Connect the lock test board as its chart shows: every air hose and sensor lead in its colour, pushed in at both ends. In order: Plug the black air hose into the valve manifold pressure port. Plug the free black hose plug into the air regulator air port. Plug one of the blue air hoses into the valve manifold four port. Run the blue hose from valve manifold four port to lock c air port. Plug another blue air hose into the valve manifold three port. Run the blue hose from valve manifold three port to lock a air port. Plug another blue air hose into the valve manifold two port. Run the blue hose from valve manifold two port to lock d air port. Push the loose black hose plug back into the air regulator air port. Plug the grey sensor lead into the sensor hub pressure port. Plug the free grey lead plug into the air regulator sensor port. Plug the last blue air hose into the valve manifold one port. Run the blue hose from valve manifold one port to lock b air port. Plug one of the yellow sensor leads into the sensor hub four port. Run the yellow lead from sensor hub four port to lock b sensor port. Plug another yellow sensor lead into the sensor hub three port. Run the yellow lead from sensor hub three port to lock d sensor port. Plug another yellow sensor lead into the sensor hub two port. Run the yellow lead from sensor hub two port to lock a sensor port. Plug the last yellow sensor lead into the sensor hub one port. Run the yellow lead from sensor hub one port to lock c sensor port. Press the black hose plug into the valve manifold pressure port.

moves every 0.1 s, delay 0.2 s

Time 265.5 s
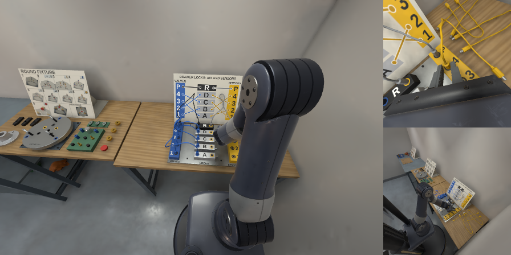C550 R558653369540569561583500445020e539534301

R498488495
R496478493
R496469492
R499463497
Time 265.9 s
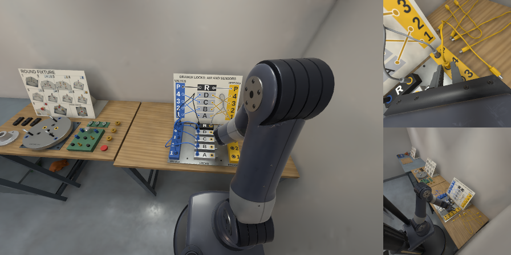C550 R557646367540569560583500445020e539531294

R504460505
R509458513
R513457518500500499510
R518458518498501498500
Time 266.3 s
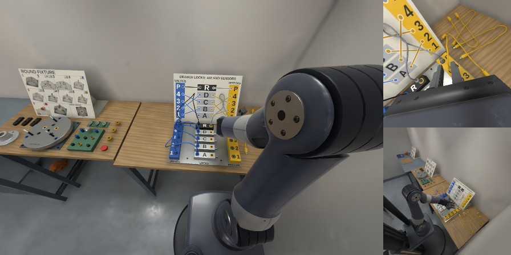C550 R558630369539569560583501445020e541526278

R523462514495503497500
R527469507490506496500
R531476501484508496500
R531481495480508496500
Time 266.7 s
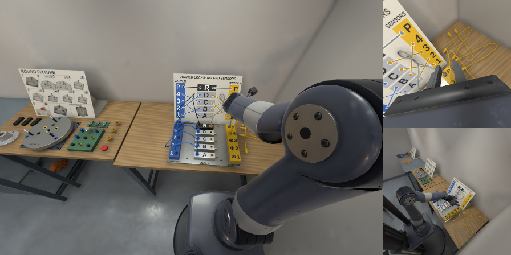C550 R567614375545572553581493441030e543525273

R529483490479508497500
R525485487478508499500
R522487485477507502500
R518489483475506505500
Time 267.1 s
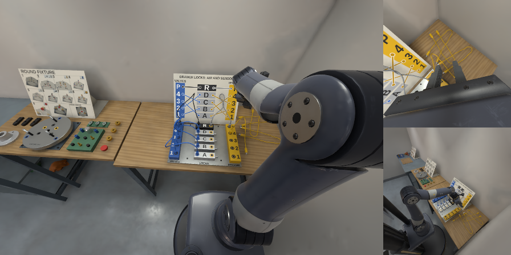C550 R579606371551583523573472438030e544526279

R514492481475505507500
R510496481475504509500
R507500481475503512500
R503506482476503515500
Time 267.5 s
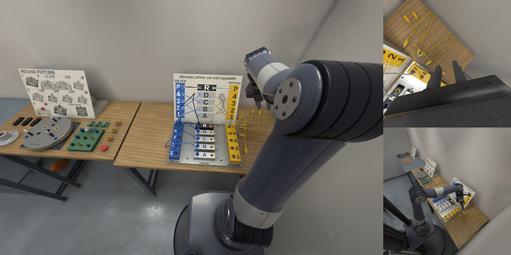C550 R585603364543590487573458447030e548529290

R499511482477502517500
R496518484479501519500
R495526486481501520500
R495533489484500519500
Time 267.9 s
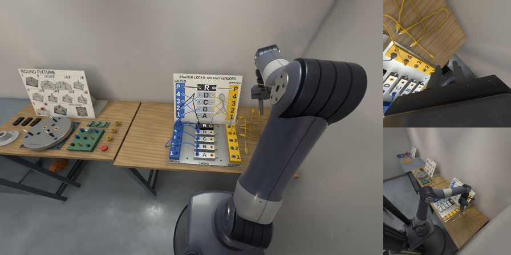C550 R585607357519588456583461460030e554535303

R494537491487500518500
R494539493490500517500
R494541495492500516500
R495543496493500514500
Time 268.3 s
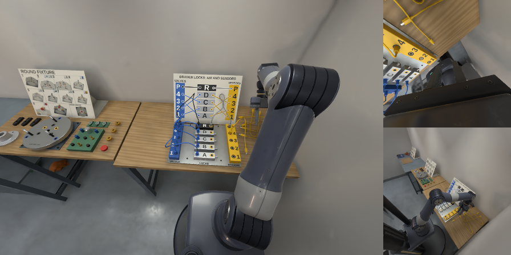C550 R582623353496578438592478466030e561544315

R496541497495500513500
R497538497496500512500
R498534497497500510500
R498526498498500507500
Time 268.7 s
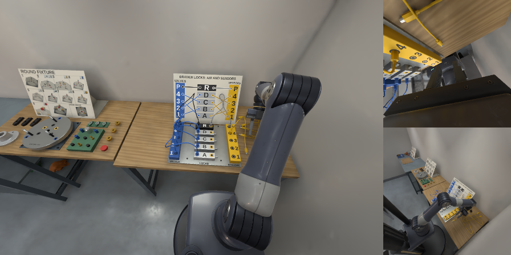C550 R581641352481570431595494468030e567555325

R498516499499500504500
R499507499
hold
hold
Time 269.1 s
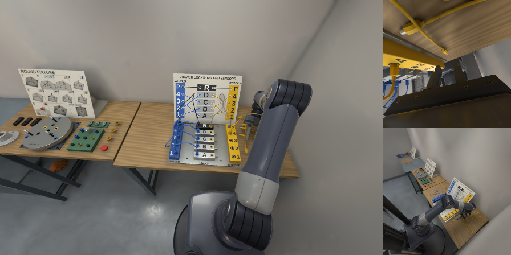C550 R580649351476567429595500468030e570560329

hold
hold
R499503497500498500496
R498507494500496500500
R496512490500493500500
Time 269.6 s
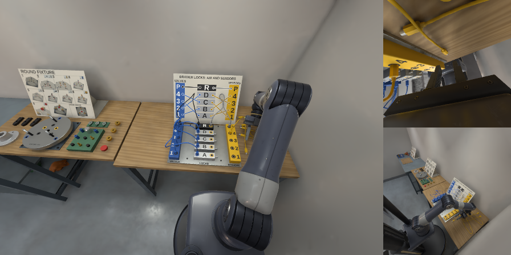C550 R580650351477567429595500469026e569560329

R495516487500492500500
R496517488500493500500
R497516490501494500500
R498514493
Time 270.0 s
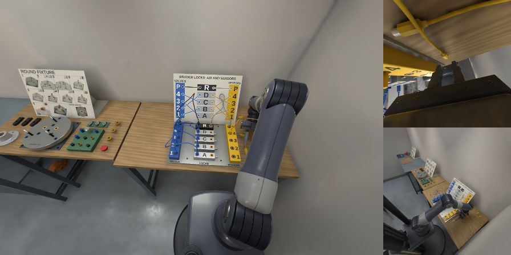C550 R578657347484567427598500479026e567560330

R499511495500499500500
R500509497
R500506498
R500502498
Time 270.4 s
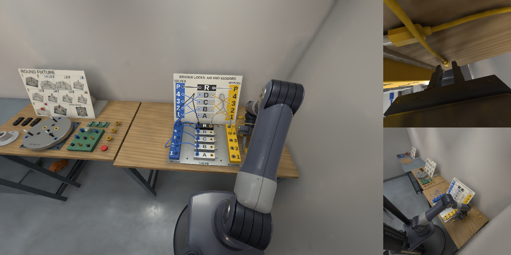C550 R578662344487567427598500482026e567562331

hold
hold
R500500499500500500474
hold
hold
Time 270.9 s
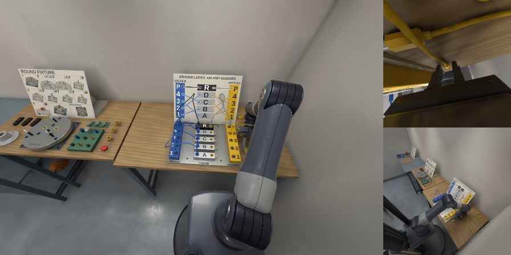C550 R578663344487567427598500482025e567562331

hold
hold
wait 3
R500495499
R500490499
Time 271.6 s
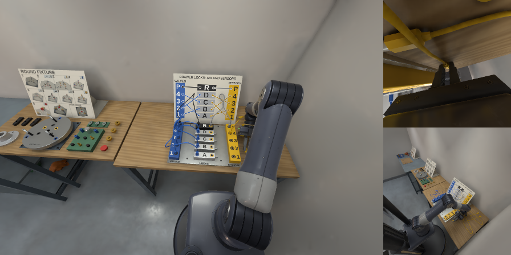C550 R578663344487567427598500482013e567562331

R499482499501500500500
R498476500502499500500
R497472500504498499500
R496472500506497499500
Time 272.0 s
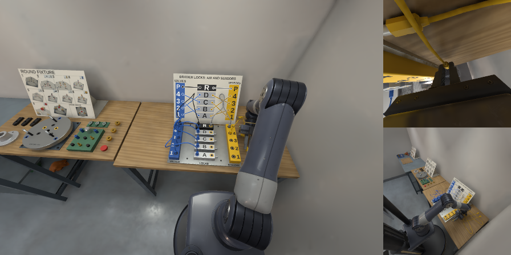C550 R577654344488569428599500483013e566558328

R495471500508496499500
R494471500508496499500
R493473500509495499500
R492476500510495499500
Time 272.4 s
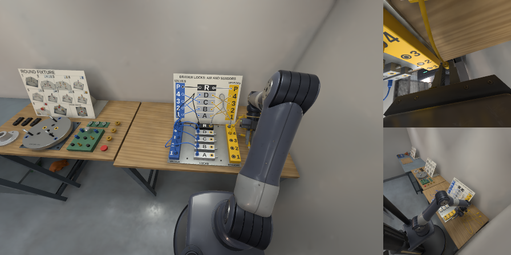C550 R575643345492576435599500488013e561547318

R489480500511495499500
R486484500511494500500
R485486500512493500500
R485486500513494500500
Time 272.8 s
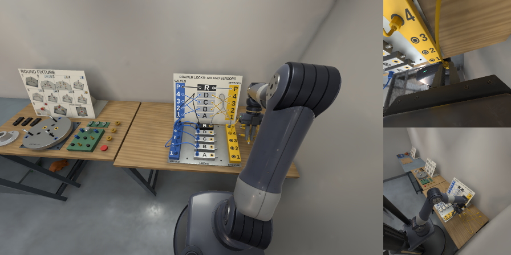C550 R569634345499586450600500498013e555538307

R484486500514494500500
R484487500514493501500
R484487500513493501500
R484487500513494501500
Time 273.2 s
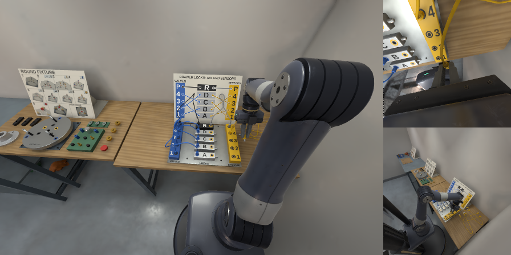C550 R563629345502594466600500507013e549531293

R483488500514493502500
R482490500516492503500
R481494501517491503500
R481497501518491504500
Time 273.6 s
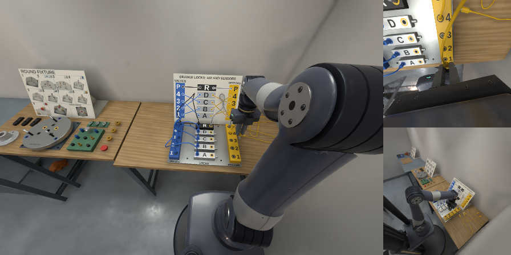C550 R556624345502599487598500518013e545526278

R479500501520490505500
R477502500521489506500
R476503500522488508500
R476504501522488510500
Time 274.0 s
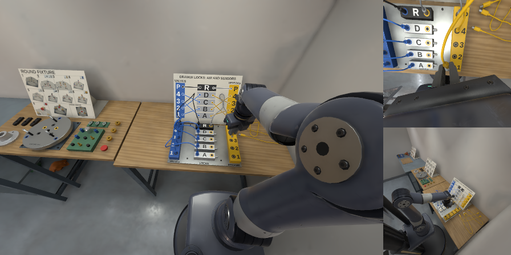C550 R545624346493598520594500535013e543525262

R477507500520489510500
R480510500517490509500
R484513501514492507500
R488516501511494506500
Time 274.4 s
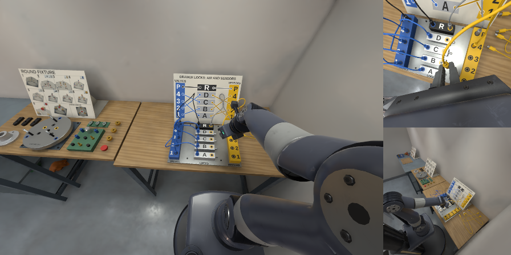C550 R535628346474586544587501549013e542525254

R490516500509495505500
R491515500507495505500
R492517499506496504500
R495519499505497503500
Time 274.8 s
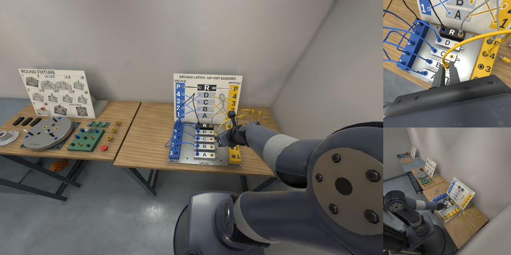C550 R531634346466578552584501555013e543525260

R497521499
R498522499
R498517499
R500511499
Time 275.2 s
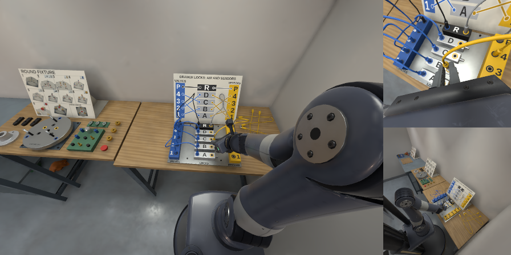C550 R530643346462575554582500557013e545525273

R500505499
hold
hold
hold
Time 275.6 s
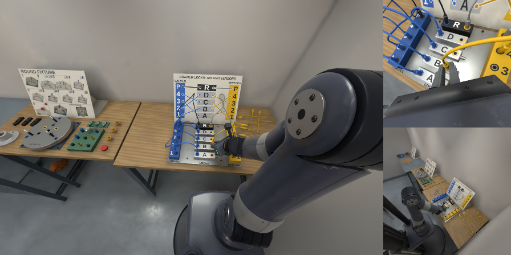C550 R529646346462575555582500557013e546526277

hold
R500501500
R500504500501500501500
R500506499
R500507499501500501500
R499507499
